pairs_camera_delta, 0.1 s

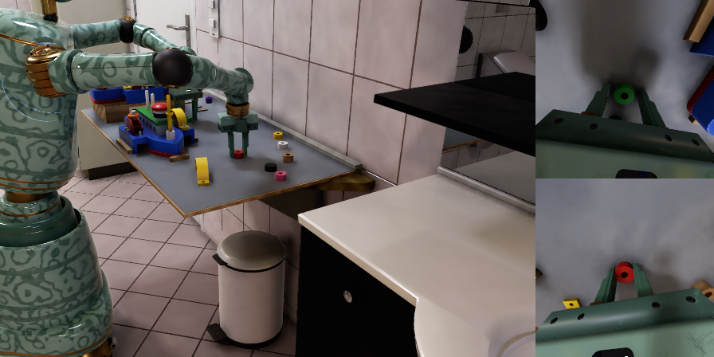R -89 -79 1516, -1 92 40, 95 -12 29, 29. L -292 -220 1827, -2 91 41, -84 21 -50, 50. Base. Camera 1331, 2 -91 -40

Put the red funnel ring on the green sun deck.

R: position x=+0 y=-1 z=+0 grip=-1 | base forward=+0 left=+0 turn_left=+0.0
